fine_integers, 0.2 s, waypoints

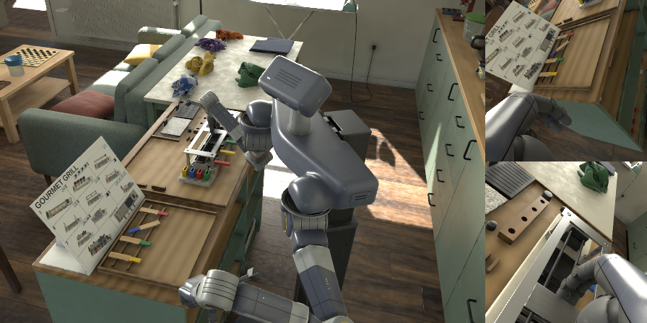R 139 -698 126, 1 -2 -100, -49 -87 1, 26, tips 15 25 124, 23 67 125, 6 67 125, -10 42 56, -22 42 51. L 362 307 231, -1 0 -100, -26 97 0, 66, tips 15 -6 125, 24 -88 126, 6 -87 125, -10 -40 66, -21 -39 59. Base. Camera 463 977 1154, -22 -79 -58, -97 25 3
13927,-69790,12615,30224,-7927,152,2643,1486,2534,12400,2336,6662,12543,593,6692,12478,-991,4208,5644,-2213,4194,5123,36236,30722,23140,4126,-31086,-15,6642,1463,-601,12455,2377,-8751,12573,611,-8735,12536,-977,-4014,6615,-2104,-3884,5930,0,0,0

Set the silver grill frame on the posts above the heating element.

13907,-69764,11860,30212,-7917,143,1154,1703,4993,11623,2174,5292,12145,529,5631,12087,-1003,4139,5660,-2151,4101,5185,36206,30762,23145,4127,-31088,6,6637,1483,-524,12453,2375,-8768,12573,603,-8675,12526,-986,-4037,6572,-2079,-3875,5925,-12,-1,0
